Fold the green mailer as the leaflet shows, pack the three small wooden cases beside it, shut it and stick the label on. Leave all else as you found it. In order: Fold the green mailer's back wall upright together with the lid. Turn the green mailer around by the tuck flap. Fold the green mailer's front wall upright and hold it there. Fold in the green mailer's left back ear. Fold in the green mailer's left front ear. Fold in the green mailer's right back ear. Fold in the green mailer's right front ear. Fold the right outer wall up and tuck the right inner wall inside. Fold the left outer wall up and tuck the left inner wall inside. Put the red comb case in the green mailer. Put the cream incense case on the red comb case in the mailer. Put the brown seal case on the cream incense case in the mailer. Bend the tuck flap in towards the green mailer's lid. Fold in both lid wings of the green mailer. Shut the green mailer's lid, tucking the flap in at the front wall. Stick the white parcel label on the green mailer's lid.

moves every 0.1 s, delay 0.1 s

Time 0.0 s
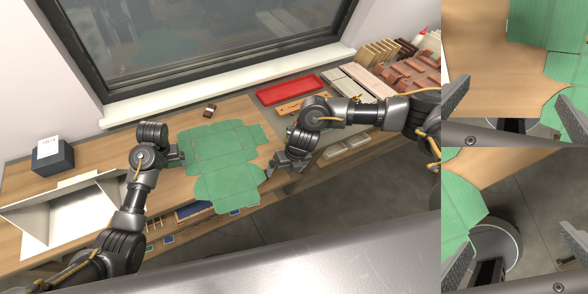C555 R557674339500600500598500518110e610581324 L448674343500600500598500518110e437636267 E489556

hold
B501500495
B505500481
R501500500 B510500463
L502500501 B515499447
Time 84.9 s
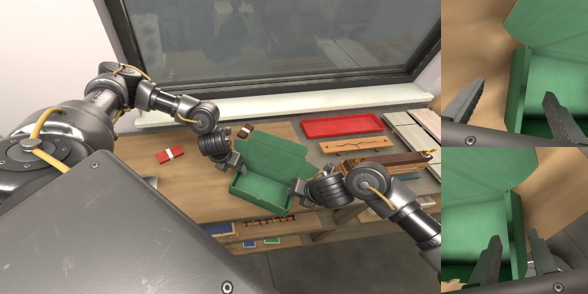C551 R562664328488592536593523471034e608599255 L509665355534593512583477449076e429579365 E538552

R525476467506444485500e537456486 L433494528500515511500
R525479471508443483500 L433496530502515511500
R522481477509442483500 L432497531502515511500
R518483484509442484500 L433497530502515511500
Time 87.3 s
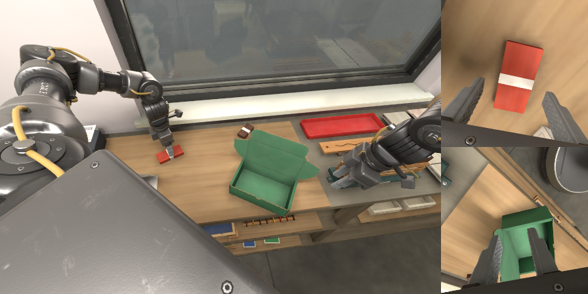C551 R581636325477597512456500410034e618544263 L442672384500600500549500413076e401566357 E538552

hold
hold
R500500500
hold
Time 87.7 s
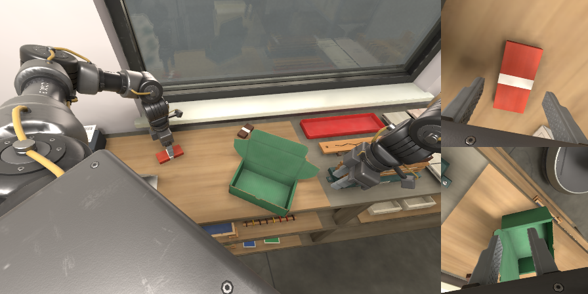C551 R581636325477597512456500410034e617544263 L442671384500600500549500413076e401566357 E538552

R500500499 L500499500
R500499498
hold
hold
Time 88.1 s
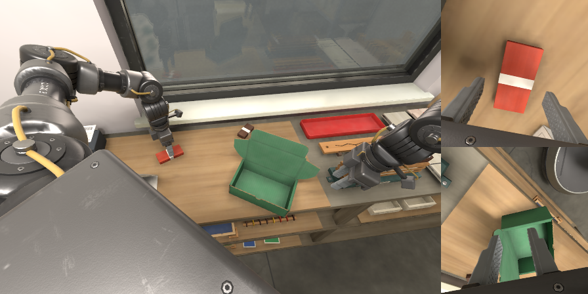C551 R581636324477597511456500410034e618544262 L442671384500600500549500413076e401566357 E538552

hold
L500511499
L500522499
L500529498
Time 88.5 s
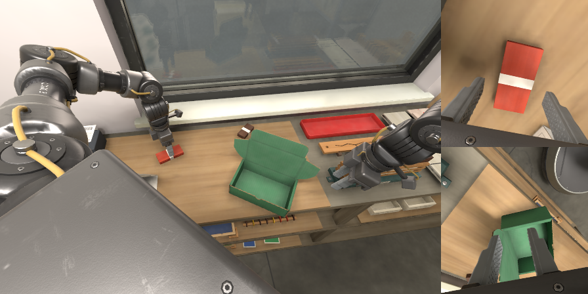C551 R581635324477597512456500410034e618544263 L442674384500600500550500413076e402568357 E538552

L501526499
L501517499
hold
L500500500500501500500
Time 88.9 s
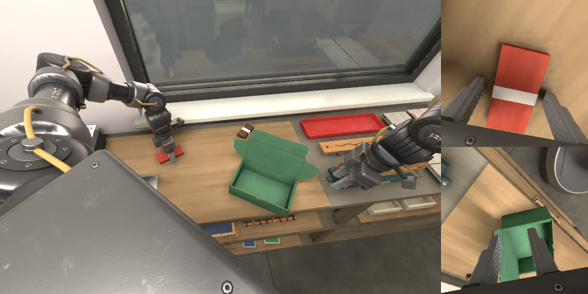C551 R581636324477597511456500410034e618544262 L442683384500600500550500413076e404572358 E538552

L500499499
hold
L500500500500500500460
L500500500500500500460
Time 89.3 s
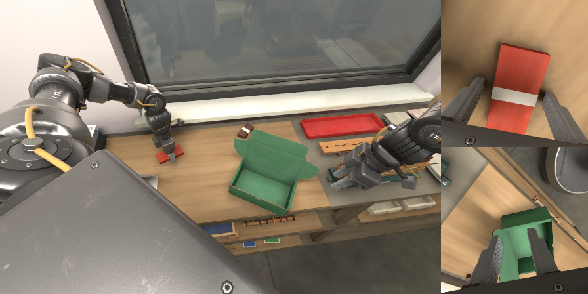C551 R581635324477597512456500410034e618544263 L442683384500600500549500413076e404572358 E538552

L500500500500500500460
L500500499500500500460
L500500500500500500460
L500500500500500500490
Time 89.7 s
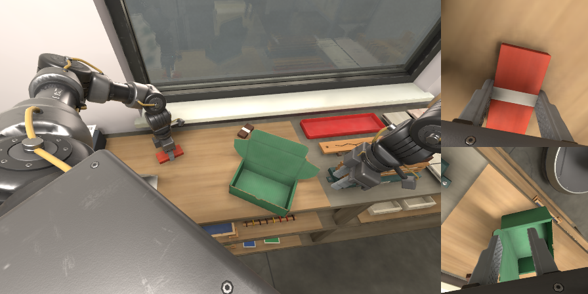C551 R581635324477597511456500410034e618544262 L442683384500600500549500413051e404572358 E538552

L500500500500500500490
L500500500500500500490
L504489499
L512470498
L519454496e496479502
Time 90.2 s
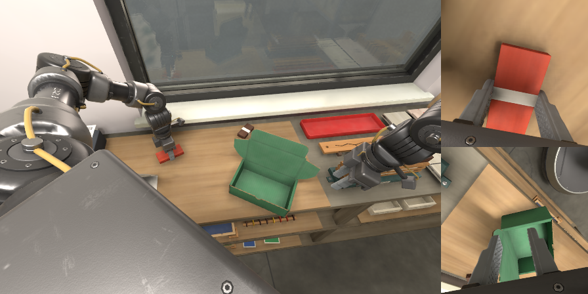C551 R581636324477597511456500410034e618544262 L444678383500600500549500413051e404570357 E538552

L523449494500501500500e500478504
L529454487500505500500
L537463478500511500500
L545475467500517500500
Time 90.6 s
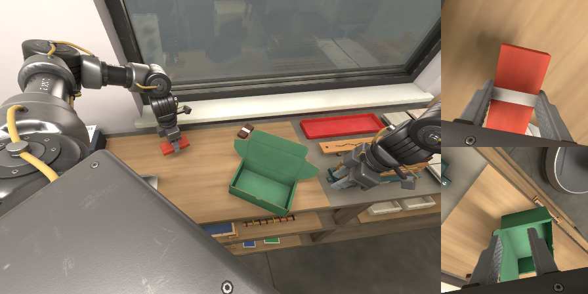C551 R581636324477597511456500410034e618544263 L455660379500600500543500410051e404563360 E538552

L550486459499522501500
L553494455499525501500e542504518
L555496455499525500500e553497520
L557497458500524500500e563491520
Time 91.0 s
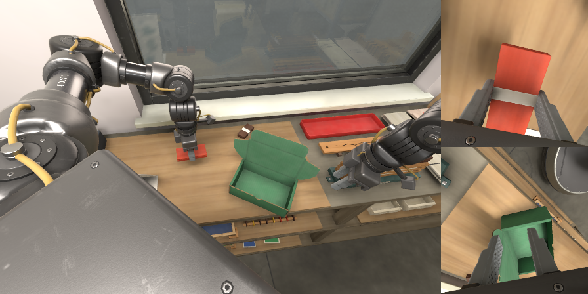C551 R581636324477597511456500410034e618544262 L475656362500600500512500401051e420564366 E538552

L558498463500522500500e570493516
L560500470500520500500e573497510
L562501475499518500500e574494505
L563502479499516500500e574496499
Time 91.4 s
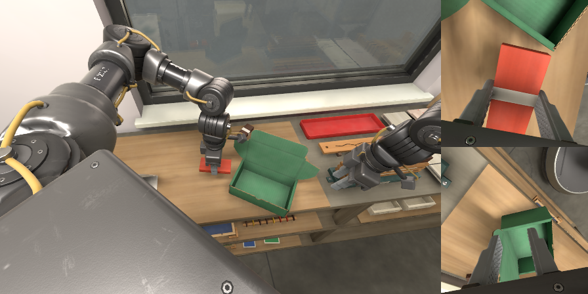C551 R581636324477597511456500410034e618544263 L499656349499600500483500401051e449562371 E538552

R500500500 L563502482500515500500e568500494
L563503484500514499500e563504489
L563503484500514499500e561502485
L554508486500512499500
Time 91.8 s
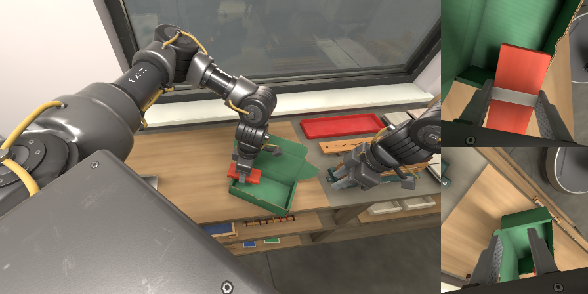C551 R581636324477597511456500410034e617544263 L524657342499600500464499407051e476562367 E538552

L540517490500509500500
L522520494500505500500
L509512498
hold
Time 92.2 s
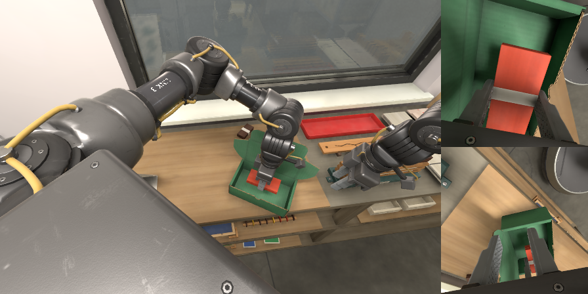C551 R581636324477597511456500410034e617544263 L535664339499600500456499410051e487566362 E538552

hold
hold
hold
hold
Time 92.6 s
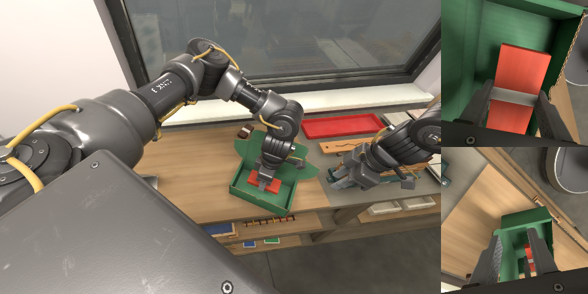C551 R581636324477597512456500410034e618544263 L536664339500600500456500410051e487566362 E538552

L500515501
L500531502
L499542501
L500539502
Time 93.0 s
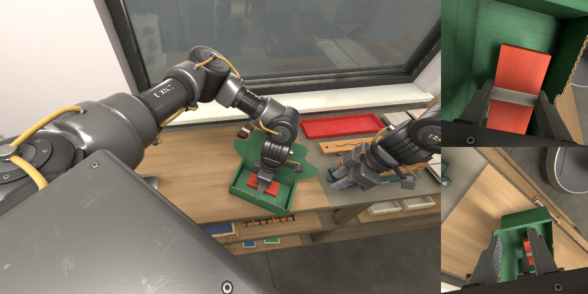C551 R581636324477597512456500410034e618544263 L536671339499600499456499410051e488570361 E538552

L500530501
L500518501501501499500
L500508500
hold
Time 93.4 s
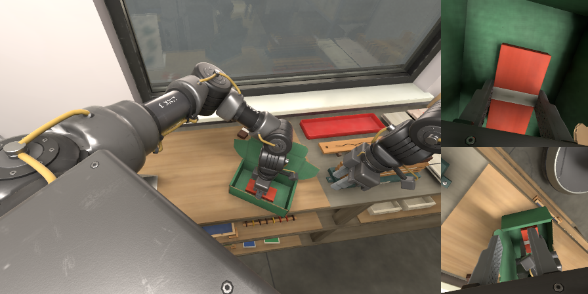C551 R581636324477597512456500410034e617544263 L536682340500600500455500411051e488579358 E538552

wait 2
L500501499500500500510
L500501499500500500508
hold
L500500500
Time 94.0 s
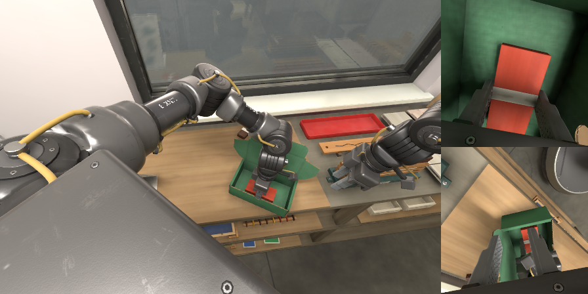C551 R581636324477597512456500410034e618544263 L536683340500600500455500411059e488580358 E538552

L500488500e501489503
L500467500e499475508
L499451501e496466511
L496446500500499500500e491465512
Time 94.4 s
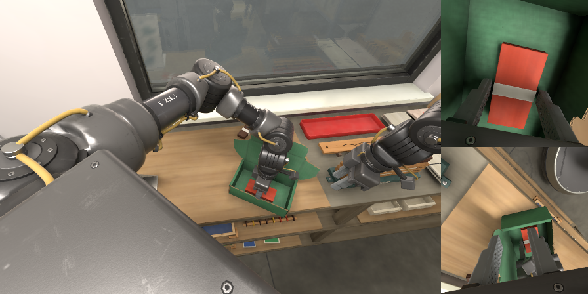C551 R581636324477597511456500410034e617544262 L536675340500600500455500411059e487572360 E538552

L481454503499497500500e480470514
L457471506498495501500e460479518
L437487510498494501500
L428496511498493501500
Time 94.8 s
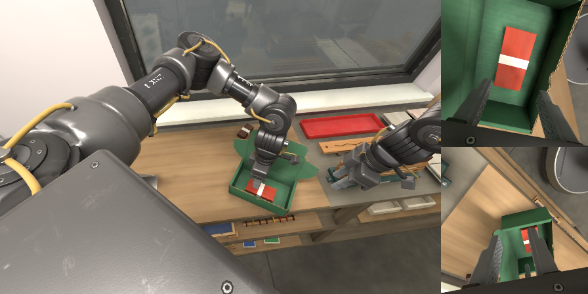C551 R581636325476596512456500410034e617544263 L525659342500600499459499409059e473562368 E538552

L425499510498492501500
L425499510498492501500
L427499509498493501500e422495501
L427499510498493501500e422494494
